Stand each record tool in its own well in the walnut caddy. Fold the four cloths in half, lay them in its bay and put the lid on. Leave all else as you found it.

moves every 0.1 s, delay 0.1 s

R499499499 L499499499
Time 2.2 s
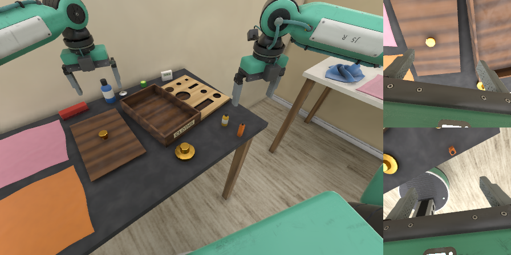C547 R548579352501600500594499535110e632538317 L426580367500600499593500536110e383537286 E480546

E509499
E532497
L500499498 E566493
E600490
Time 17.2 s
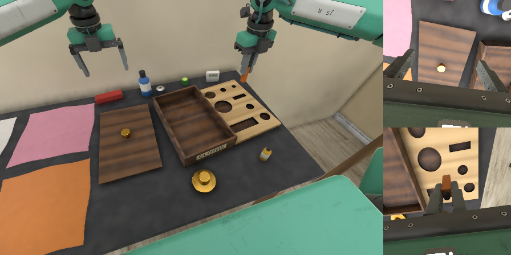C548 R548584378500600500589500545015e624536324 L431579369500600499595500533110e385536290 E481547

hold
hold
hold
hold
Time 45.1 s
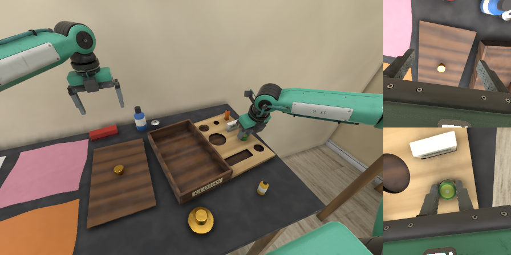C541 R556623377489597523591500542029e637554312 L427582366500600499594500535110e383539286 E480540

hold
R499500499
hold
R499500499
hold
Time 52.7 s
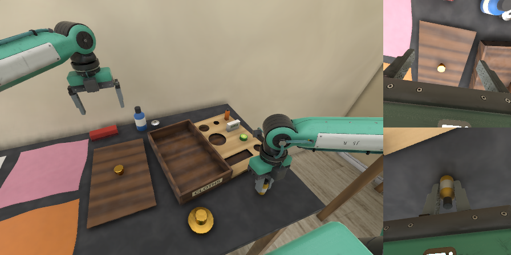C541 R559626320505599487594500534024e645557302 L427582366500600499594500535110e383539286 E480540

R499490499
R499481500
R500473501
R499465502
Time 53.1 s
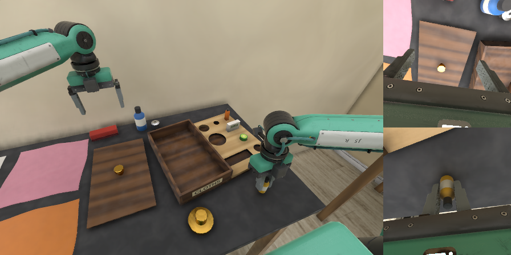C541 R559623320505599487594500534024e645556301 L427582366500600499594500535110e383539286 E480540

R498461505
R496464512
R493472521
R489483532500499500500e484484522
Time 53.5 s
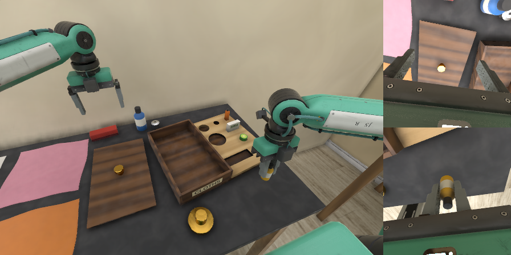C541 R559608323504599487594500534024e644554302 L427582366500600499594500535110e383539286 E480540

R485492539500498500500
R484497543
R484499545501498500500
R484500546
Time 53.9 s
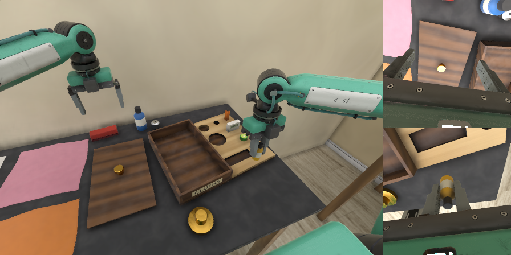C541 R553604339505599486593501536024e637548312 L427582366500600499594500535110e383539286 E480540

R484499545501498500500e473491527
R484499545e470490527
R484499546501498500500e471492525
R484499545e470494524
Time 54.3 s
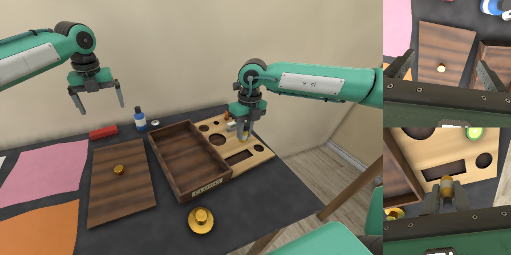C541 R547604358505599487592500538024e626544322 L427582366500600499594500535110e383539286 E480540

R484499545501498500500e468495524
R484499545e466497524
R484499545501498500500e465499523
R484500545e463500522
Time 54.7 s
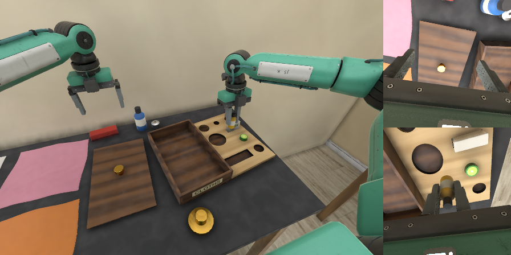C541 R542604375506599487591500540024e614542332 L427582366500600499594500535110e383539286 E480540

R484500544501499500500e461500521
R486503539501498500500
R489507531
R493514521
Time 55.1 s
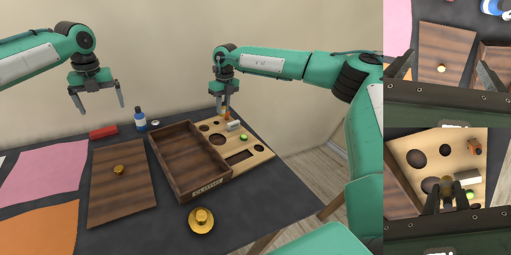C541 R535604396506599487590500543024e600542340 L427582366500600499594500535110e383539285 E480540

R496520512
R499522504
R499522500
R500518499
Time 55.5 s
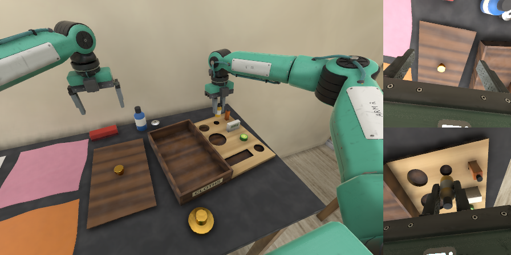C541 R533611402506599487590500543024e594546343 L427582366500600499594500535110e383539285 E480540

R500514499
R500509499
R500506498
hold
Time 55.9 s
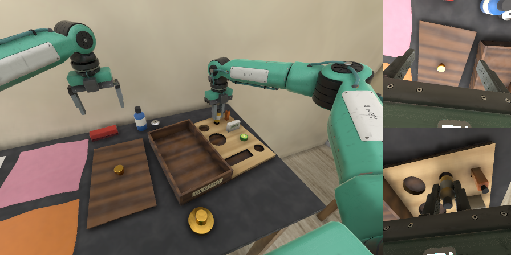C541 R533619402506599487590500543024e594549343 L427582366500600499594500535110e383539285 E480540

R499500499
hold
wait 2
R499500498
hold
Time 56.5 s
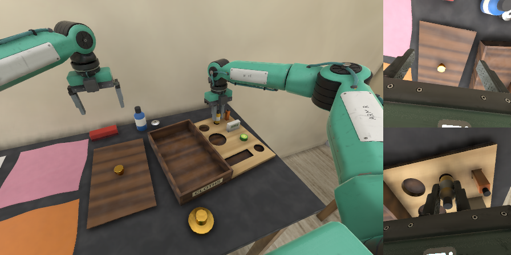C541 R533620402506599487590500543024e594549343 L427582366500600499594500535110e383539285 E480540

R499500499
R499500499
hold
hold
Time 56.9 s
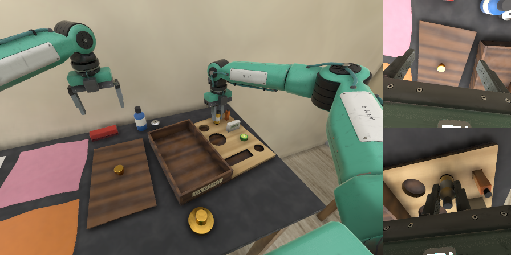C541 R532620402506599487590500543024e594550343 L427582366500600499594500535110e383539285 E480540

R499498499
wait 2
R500499499
R500500499
R500501498
R500502498
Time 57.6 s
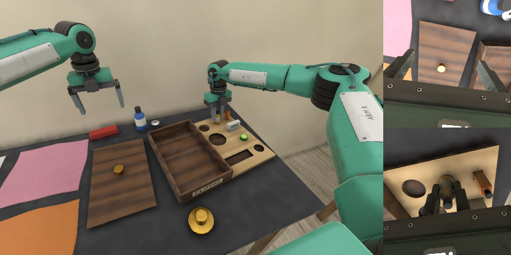C541 R532621402506599487590500543024e593550343 L427582366500600499594500535110e383539285 E480540

R500503499
R500503499
R499503499
R499502498
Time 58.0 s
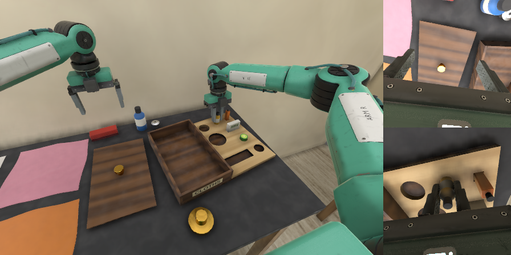C541 R532622402506599487590500543024e593551344 L427582366500600499594500535110e383539285 E480540

hold
R500500499
R500500499
hold
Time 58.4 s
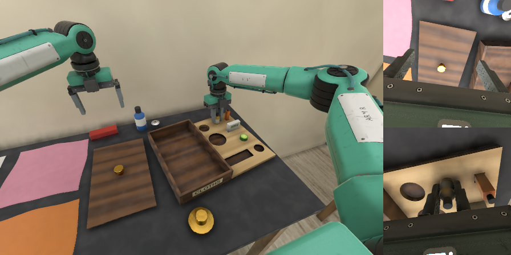C541 R532623402506599487590500543024e593551344 L427582366500600499594500535110e383539285 E480540

hold
hold
R500499499500500500514
hold
hold
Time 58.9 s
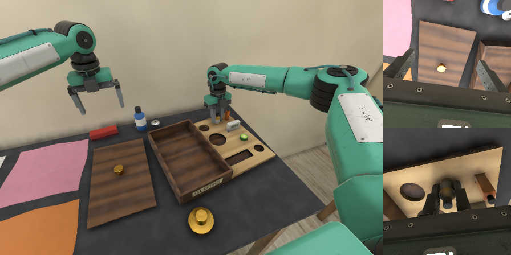C541 R532623402506599487590500543034e593551344 L427582366500600499594500535110e383539285 E480540

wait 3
R499497498 L499500499500501500500
L498500500500503500497
R500495499 L497501500500506501500
R500494499 L496503501501509501496
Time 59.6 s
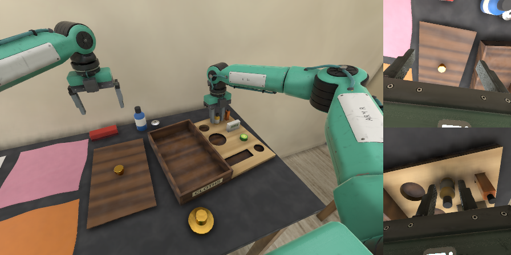C541 R532623402506599487590500543038e593551344 L427582366500600499594500534109e383539285 E480540

R500491499 L494505502501512501500
R499490498 L492505503501514502495
R499488499e495492501 L492506504501516502500
R500486499e496493501 L493506504501517502496
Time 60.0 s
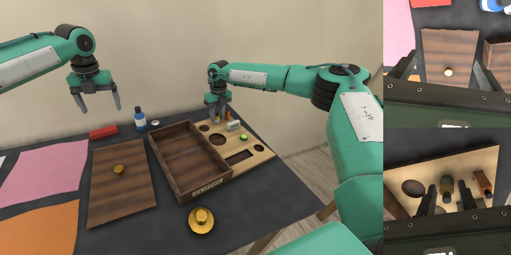C541 R532620402506599487590500543038e594550343 L425584367498600500598502518098e383541286 E480540

R500484499e496493501 L492506504501517502500
R500483498e498495500 L491506504501517502495
R500482499 L491507503501517502500
R499481499 L491506504502517502496
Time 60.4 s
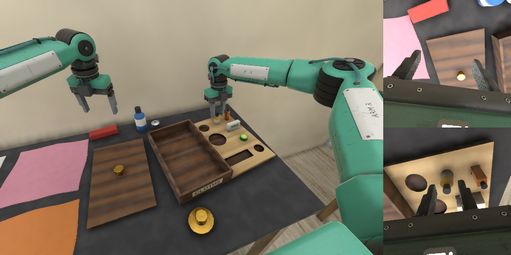C541 R532615402506599487590500543038e594546343 L422587370496600502600505493089e383542286 E480540

R498482499 L492506504502517502500
R497482498501500500505 L493506504501517502496
R497484499504501501500 L492506504501517503500
R496487499506502503507 L493506504501517503495e501502501
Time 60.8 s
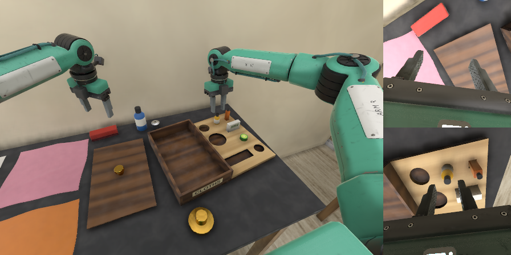C541 R532607402506599488590500543039e594544343 L418590372494600505595508469081e382544285 E480540

R495489499506502503500 L493506504501517502500e500503500
R495490499506502503504 L492505504501516502496e500503500
R494492499507502503500 L491507504501516502500
R495493499506502502503 L492506504501517502496
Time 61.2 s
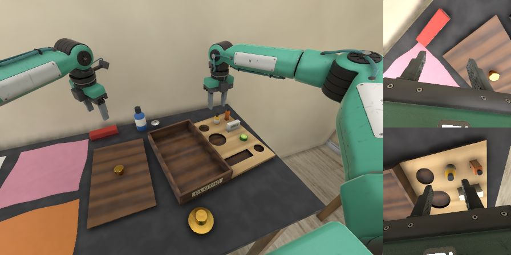C541 R530603402502600496591500541050e597542341 L415593374492599508584511447072e381545285 E480540

R495493499506502502500 L493506504501517502500
R495493499505502502503 L492506504501517502495
R496493499505502502500 L492506504501517502500
R496494499505501502500 L492506504501517502496
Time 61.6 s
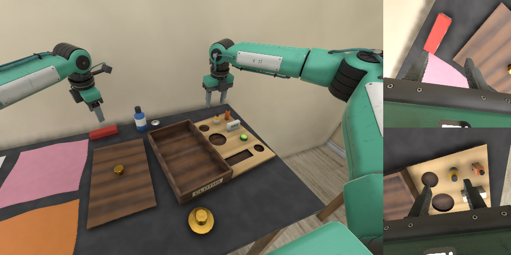C541 R528601402498600505593500538056e600541340 L412596376492599511568514428063e380547285 E480540

R496494499504501502500 L492508504502517502500
R496495499503501502503 L493511505502516502500
R497495499503502501500 L493518506501511501500e503507504
R498496499503501501500 L495525507500506501500e506511506
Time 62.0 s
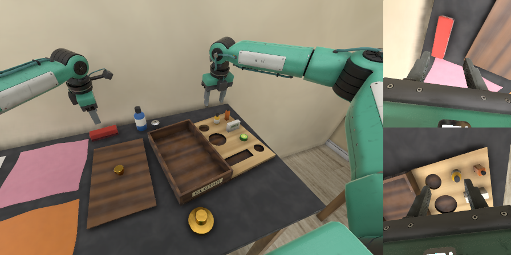C541 R526599403496599511593500536059e601540339 L409600379492599515548517414059e379550284 E480540

R498496499503501501500 L496529507
R498497499502501501500 L496530507
R498497499502501501500 L496525506
R499497499502500501503 L497519504
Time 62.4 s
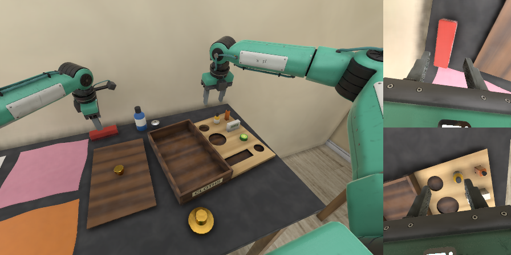C541 R525598403495599515594500535059e602540338 L407612382492599515543517411059e381555286 E480540

R499497499 L499512502
L499507500
L499503499
L499501499
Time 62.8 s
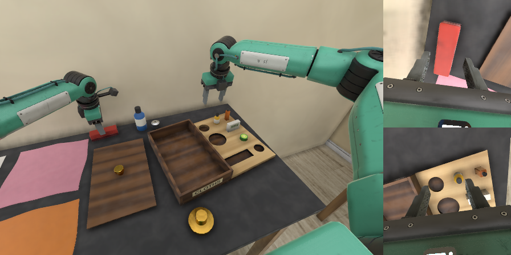C541 R525597403494598516594500535062e603540338 L406618384492598515543517411059e382559287 E480540

hold
hold
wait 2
L499498498
L499498497
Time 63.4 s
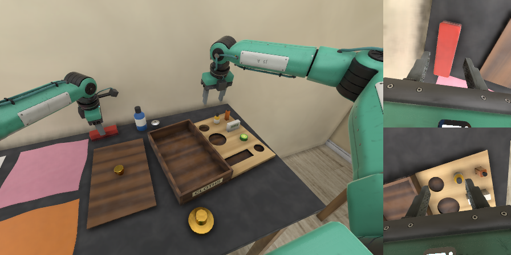C541 R525597403494598516594500535062e603540338 L406619384492598515543517411059e382559287 E480540

hold
hold
hold
L501500498499500499505
L502501496497500498523
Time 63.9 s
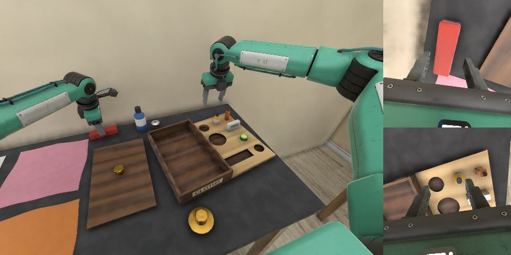C541 R525597403494598516594500535062e603540338 L406618384492598515543517411059e382559287 E480540

L503502494493500496500
L504503493490500495510
L503508493491500495500
L503512494493500497500
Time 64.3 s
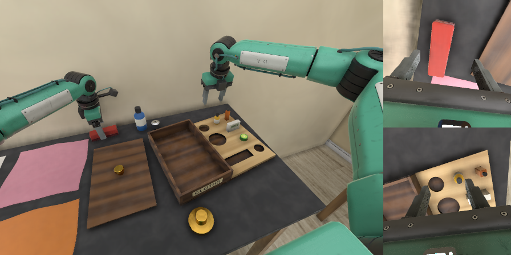C541 R525597403494598516594500535062e603540338 L408620382498600505544505410092e384560289 E480540

L501514496
L501514498499500499500e506506503
L500510498
L499505498
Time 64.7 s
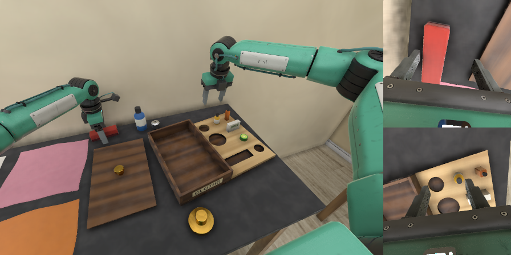C541 R525597403494598516594500535062e603540338 L408626381501600500544500410092e387563290 E480540

L499502499
hold
L500499499
hold
L500499498500500500495
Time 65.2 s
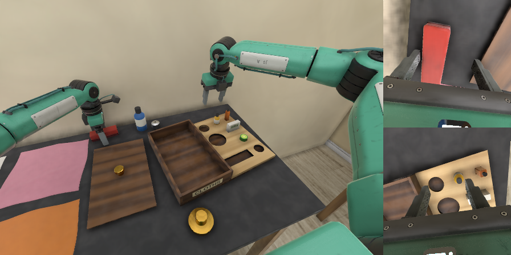C541 R525598403494598516594500535062e603540338 L408627381501600500544500410092e387564290 E480540

hold
L500499499500500500495
hold
L500499499500500500496
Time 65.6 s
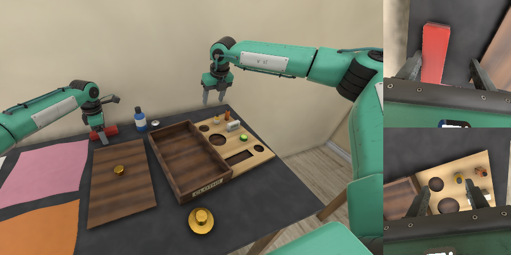C541 R525598403494598516594500535062e603540338 L408627381501600500544500410082e387564290 E480540

hold
L499499498500500500495
hold
L500499498500500500495
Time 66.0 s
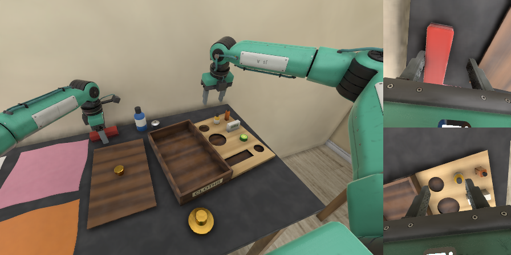C541 R525598403494598516594500535062e603540338 L408627381500600500544500410073e387564290 E480540

hold
L500499499500500500496
hold
L499499498501500500495
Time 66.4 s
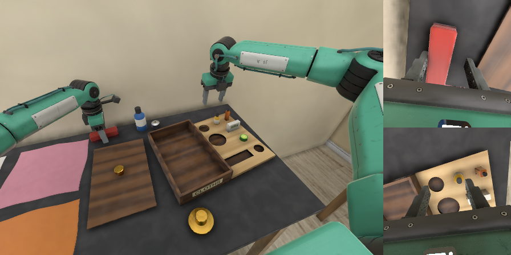C541 R525598403494598516594500535062e603540338 L408627381500600500544500410064e387564290 E480540

L500499498
L500499498500500500495
L500499499
L500499499500500500496
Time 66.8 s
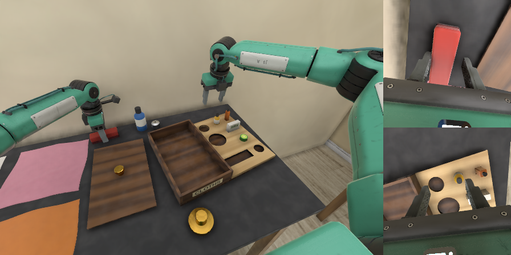C541 R525598403494598516594500535062e603540338 L408627381500600500544500410054e387564290 E480540

hold
L499499499500500500495
L499499499
L500499498500500500495
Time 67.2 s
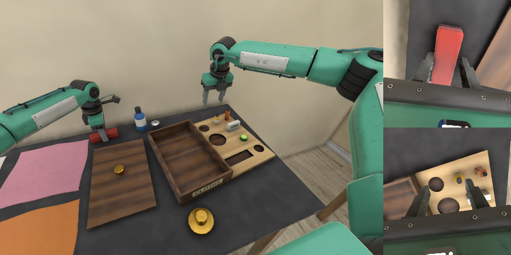C541 R525598403494598516594500535062e603540338 L408627381500600500544500410045e387564290 E480540

hold
hold
hold
L499499499500500500495
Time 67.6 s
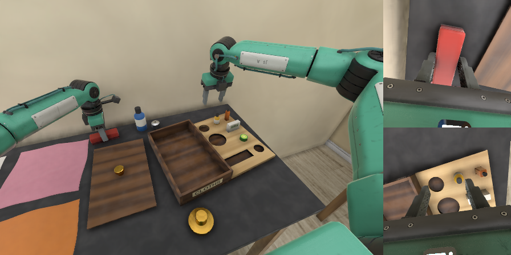C541 R525598403494598516594500535062e603540338 L408627381500600500544500410040e387564290 E480540

hold
L500499499500500500495
hold
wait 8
R496498498 L500497498
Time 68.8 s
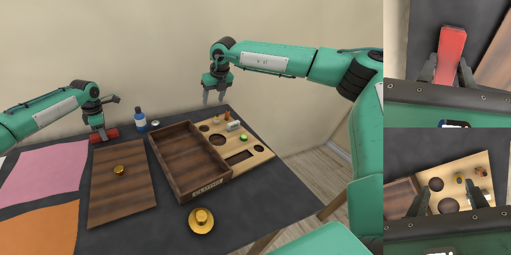C541 R525598403494598516594500535062e603540338 L408627381500600500544500410035e387564290 E480540

R490498497 L499494498
R482498496 L499489497
R475497495501500500503 L499485497
R466496493 L499479496
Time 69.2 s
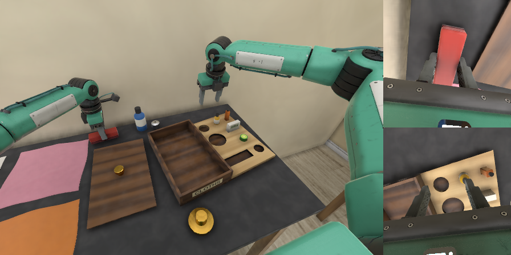C541 R520597402494598516594500535064e600540339 L408625380500600500544500410035e387563290 E480540

R459496492e469494510 L499476494
R454496491e463494511 L498474490
R452496491501500500500e462495510 L497475485
R452495491e459497510 L497478478
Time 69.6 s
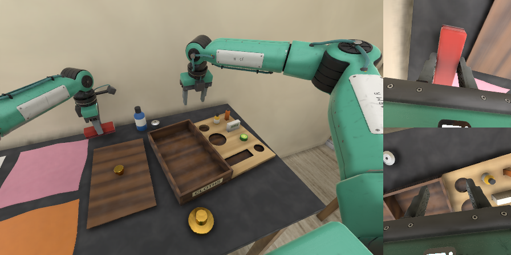C541 R503596399494598517594500535065e589537343 L407615378500600500544500410035e384559288 E480540

R452496491501500501504e459498508 L497483471e477490483
R452496491501500501500 L497486467e476493479
R453496491 L497489466500500499500e476495477
R452497492501500501500 L497489466e478496478
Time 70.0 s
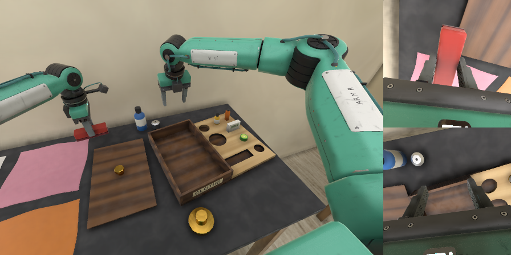C541 R483595396493598518594500535069e573536346 L407609366500600500544500410035e375555281 E480540

R452499493 L497490468e482497481
R454500496 L498491472e485497483
R457502497 L498492475
R462503498 L499493478
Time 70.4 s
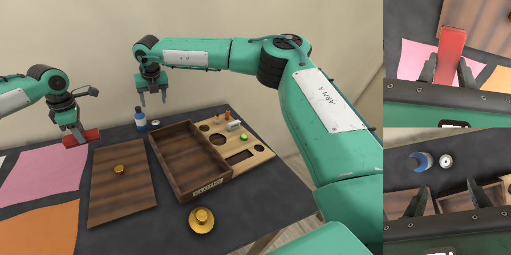C541 R466594395493598519594500535069e555535347 L406605355500600501544500410035e366552271 E480540

R468504499 L499494481
R475503500 L500494485
R481502500 L500495488
R487501499 L501497491
